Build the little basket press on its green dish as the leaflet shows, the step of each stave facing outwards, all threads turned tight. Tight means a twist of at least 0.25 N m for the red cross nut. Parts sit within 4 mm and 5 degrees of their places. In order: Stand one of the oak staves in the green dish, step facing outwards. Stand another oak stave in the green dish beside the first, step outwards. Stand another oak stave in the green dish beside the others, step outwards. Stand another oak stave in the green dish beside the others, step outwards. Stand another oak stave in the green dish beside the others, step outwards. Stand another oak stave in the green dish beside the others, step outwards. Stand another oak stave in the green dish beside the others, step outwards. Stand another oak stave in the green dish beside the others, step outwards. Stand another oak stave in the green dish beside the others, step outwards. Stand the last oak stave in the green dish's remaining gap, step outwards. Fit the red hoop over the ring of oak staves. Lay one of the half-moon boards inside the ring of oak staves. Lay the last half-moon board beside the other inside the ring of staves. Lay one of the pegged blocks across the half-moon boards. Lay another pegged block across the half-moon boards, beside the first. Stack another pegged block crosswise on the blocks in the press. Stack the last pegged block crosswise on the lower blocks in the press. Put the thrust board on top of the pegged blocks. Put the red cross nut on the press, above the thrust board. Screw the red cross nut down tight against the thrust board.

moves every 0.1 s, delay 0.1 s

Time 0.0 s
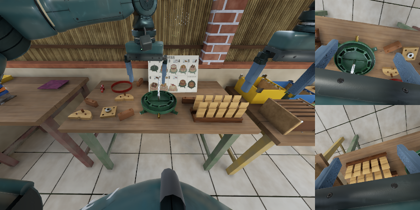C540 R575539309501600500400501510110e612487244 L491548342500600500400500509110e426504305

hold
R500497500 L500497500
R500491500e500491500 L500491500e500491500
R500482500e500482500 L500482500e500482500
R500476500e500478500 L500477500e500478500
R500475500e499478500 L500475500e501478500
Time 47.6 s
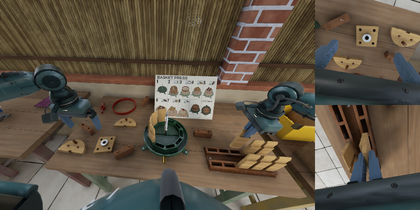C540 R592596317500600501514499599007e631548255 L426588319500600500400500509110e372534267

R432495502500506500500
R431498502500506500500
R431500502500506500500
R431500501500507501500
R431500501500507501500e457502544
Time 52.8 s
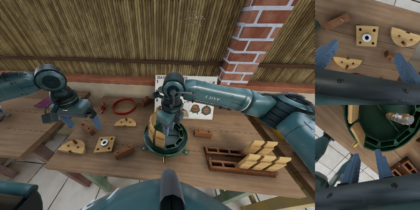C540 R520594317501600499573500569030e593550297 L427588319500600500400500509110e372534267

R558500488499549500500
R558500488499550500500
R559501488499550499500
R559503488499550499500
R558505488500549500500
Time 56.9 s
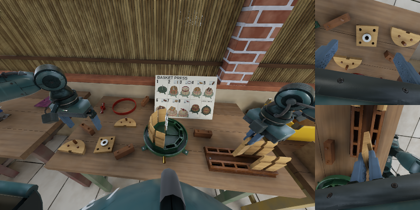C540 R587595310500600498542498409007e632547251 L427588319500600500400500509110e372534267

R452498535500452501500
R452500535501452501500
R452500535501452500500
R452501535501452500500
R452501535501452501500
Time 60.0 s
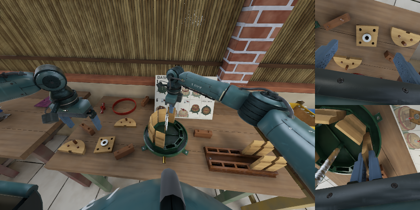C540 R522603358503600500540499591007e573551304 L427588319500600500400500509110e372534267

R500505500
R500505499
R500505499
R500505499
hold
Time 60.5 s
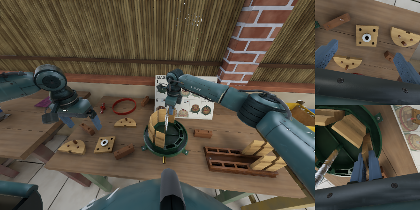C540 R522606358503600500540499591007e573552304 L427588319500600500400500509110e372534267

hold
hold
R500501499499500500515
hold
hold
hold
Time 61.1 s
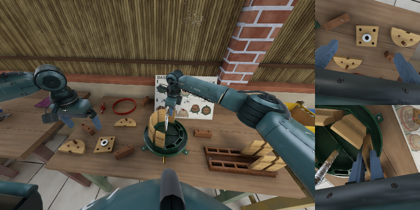C540 R522606357503600499540500592020e573552304 L427588319500600500400500509110e372534267

hold
hold
R500497501
R500491501
R501483500
R501474499
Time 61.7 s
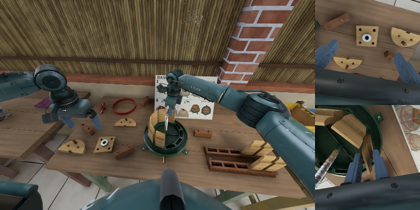C540 R522604358503600499540500592022e573550304 L427588319500600500400500509110e372534267

R507473497
R517479493500498500500
R530488488500497500508
R543495482500496500500
R553499477500495500500
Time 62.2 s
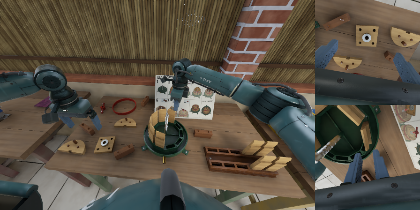C540 R532593353503600500537499593030e587546300 L427589319500600500400500509110e372534267

R558500475500495501500
R559500474499494501500
R559500474499494500500
R560500474500495500500
R561501474500495500500
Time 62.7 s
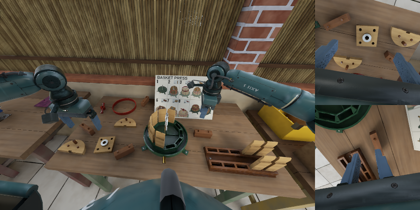C540 R564593339501600500527500596030e615547281 L427589319500600500400500509110e372534267

R560503474499494500500
R559507474499494500500
R559513475499494500500
R559519474499494500500
R556521475500495500500
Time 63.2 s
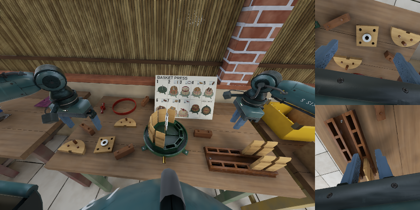C540 R597597325500600499517501599030e631547256 L427588319500600500400500509110e372534267

R551520478500496500500
R540517483500496499500
R526512489
R513506494500499500500
R505502498
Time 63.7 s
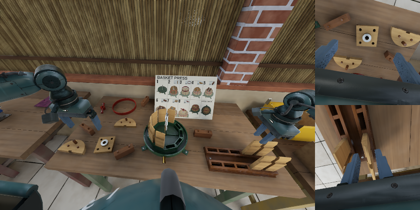C540 R618606315500600499510501599030e635547242 L426588319500600500400500509110e372534267

hold
hold
hold
hold
R500502500
R500506501
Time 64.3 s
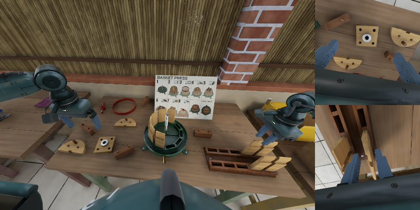C540 R619607315500600499510501600030e635547242 L427588319500600500400500509110e372534267

R500511500
R500516500
R500518500
R500517500
R500513499
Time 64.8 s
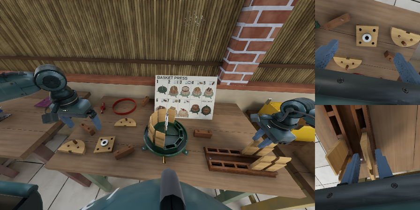C540 R619615315500600499510501600030e634549243 L427588319500600500400500509110e372534267

R500507500500500500470
R500503500
hold
hold
hold
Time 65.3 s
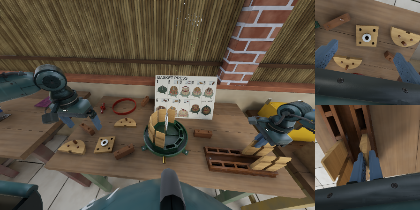C540 R619617315500600499510501600007e634549243 L427588319500600500400500509110e372534267

hold
R500499500
R500494500
R500486501
R498473501
R493462500500499500500
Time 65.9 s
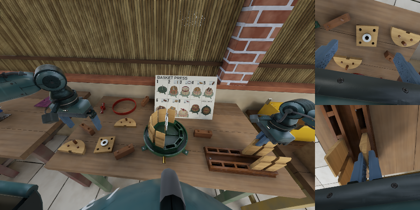C540 R618611315500600499510501600007e634548243 L426588319500600500400500509110e372534267

R479459500500498500500e500490505
R465463501500497500500
R449474502500495500500
R438486502500494500500
R433495502499494500500
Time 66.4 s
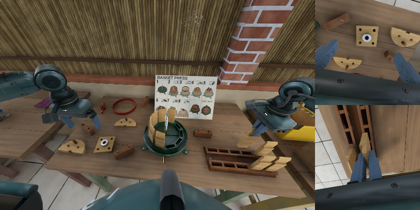C540 R597594315501600500502500600007e633545251 L427588319500600500400500509110e372534267

R431498502500494501500
R432500502500494501500e480503543
R432500502500494501500e475500546
R431500502500494501500e468503548
R432500502500494500500e463505547
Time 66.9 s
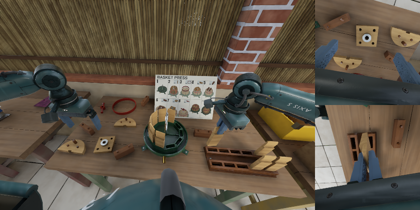C540 R559593317501600500491501600007e620547275 L427588319500600500400500509110e372534267

R432500502500494500500e456504546
R433501501500494500500e452504542
R438504501500495501500e452502535
R446508501500495501500e458504526
R462508501
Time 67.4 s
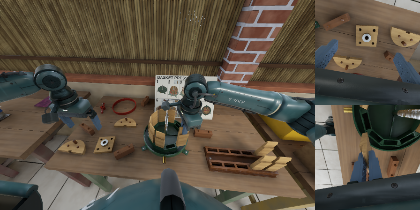C540 R525596318502600500480501598007e595549297 L427588319500600500400500509110e372534267

R477507500500498501500
R490504500
hold
hold
hold
R500500501500500499500
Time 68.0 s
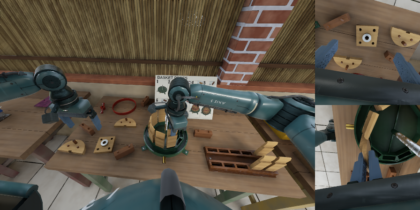C540 R518598318501600500479501598007e590551299 L427588319500600500400500509110e372534267

R500501502500500498500
R500502501
R500504500
R501505500
R501505500
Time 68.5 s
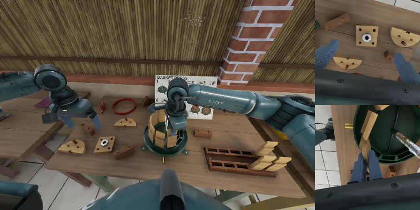C540 R519599319503600500479501598007e589551299 L427588319500600500400500509110e372534267

R500505500
R499505500
R500507500
R500510500
R500500500500500500500
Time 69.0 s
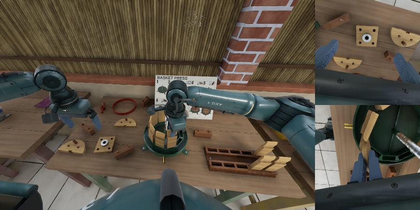C540 R519600319504600500479501598007e588551300 L427588319500600501400500509110e372534267

hold
hold
hold
hold
hold
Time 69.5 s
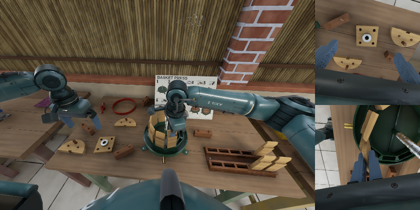C540 R519600319504600500479501598007e588551299 L427588319500600500400500509110e372534267

R500499500
R500498500
R500497500
R500497500
R500498500
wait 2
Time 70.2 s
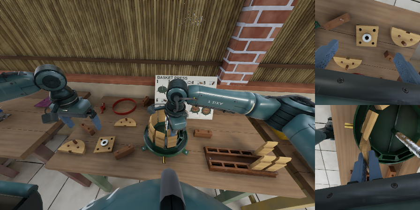C540 R519599319504600500479501598007e588551299 L427588319500600500400500509110e372534267

R500500500500501501500
R500502500
R500504500499500501500
R500505500499500501500
R500505500
R501506500
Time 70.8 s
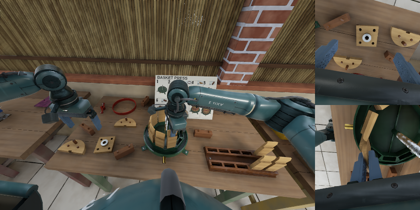C540 R518600319502600499480501598007e589552299 L427588319500600500400500509110e372534267

R501507500
R501506500
R501505500
R501505500
R501506500
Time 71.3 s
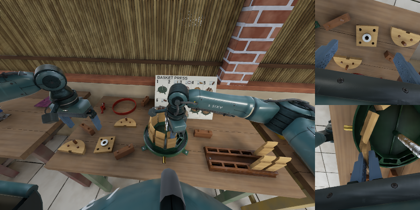C540 R519603319501600499480501598007e590554298 L427588319500600500400500509110e372534267

R501506500
R501505500
R501505500
R501504500
hold
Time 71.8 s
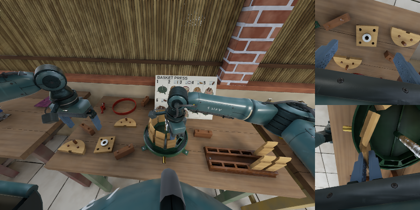C540 R519606319501600499480501598007e590555298 L427588319500600500400500509110e372534267

R501501500
hold
hold
R501500500500500499515
hold
hold
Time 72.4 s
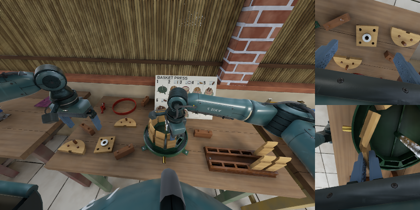C540 R519607319502600499480501598017e590555298 L427588319500600500400500509110e372534267

hold
R499497500
R500491500
R500483500
R501474500500501500500
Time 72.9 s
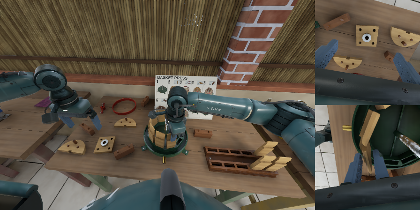C540 R519604319502600499480501598022e589553299 L427588319500600500400500509110e372534267

R506473498500506500500
R514479497500514500500
R524488495500524500508
R535495493499535500500
R542500492499542500500
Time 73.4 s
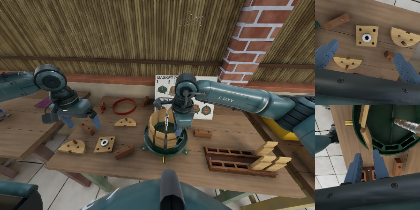C540 R527593317501600499508501600022e599549294 L427588319500600500400500509110e372534267

R546501491500546500500
R547500490500548500500
R547500490499548500500
R548500490499548500500
R548500490499548499500
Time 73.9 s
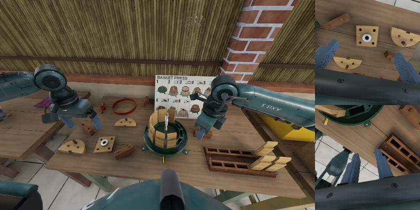C540 R552593311499600499582501557030e620549275 L427588319500600500400500509110e372534267

R547500491499548499500e526493460
R547501491499548499500e524491458
R548503490500548499500
R548505490500548499500
R548508491500548500500
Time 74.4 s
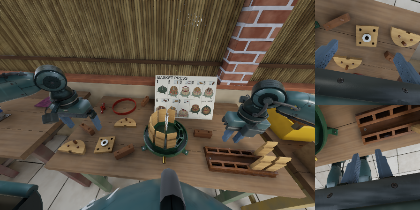C540 R578594306499600500595500468030e633546251 L427589319500600500400500509110e372534267

R547512491500548500500
R547515491500547499500
R548517490499548499500
R545516490499545499500
R541514491500541499500
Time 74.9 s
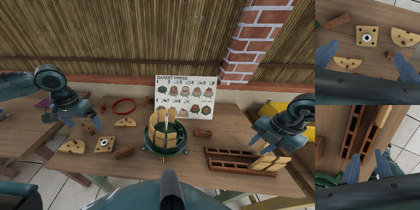C540 R604602300500600500533500405030e636543231 L427588319500600500400500509110e372534267

R532511494500532500500
R521507496500521500500
R511504498500511500500
hold
hold
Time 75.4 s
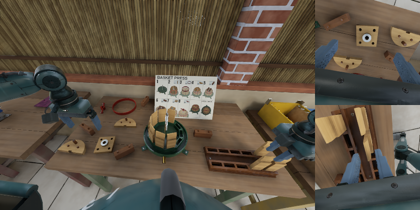C540 R617606297500600500489500401030e636542226 L427588319500600500400500509110e372534267

hold
hold
R499503500499499500500
R499506499
R499512499
R499516500
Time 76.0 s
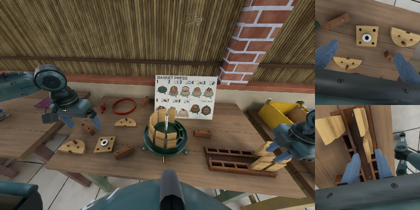C540 R617608297500600499490499400030e636542226 L427588319500600500400500509110e372534267

R500518500
R500517500
R500513499
R500508500500500500470
hold
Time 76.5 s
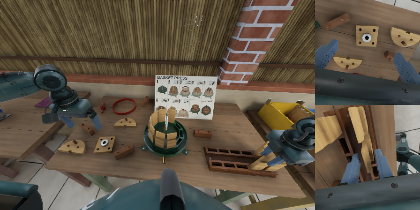C540 R617616297500600499490499400028e636544228 L427588319500600500400500509110e372534267

R500501500
hold
R500500500
hold
R500499500
R500494500
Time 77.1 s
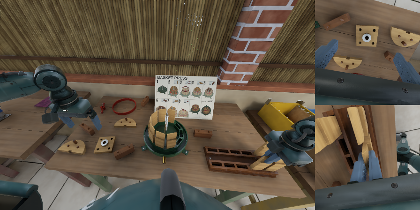C540 R617617297500600499490499400007e636544228 L427588319500600500400500509110e372534267

R500486500
R498474502500498500500
R494463504500495500500
R483460511500487500500
R471464518499479500500
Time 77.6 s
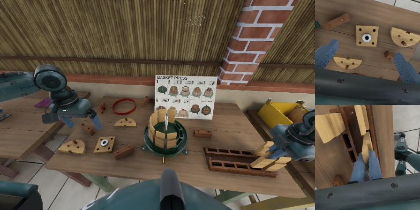C540 R615604299500600499496499400007e636543229 L427588319500600500400500509110e372534267

R458475526499469500500e497506544
R448486532500461500500e493506552
R443494534501458500500
R442499534501458500500
R442501535501458500500
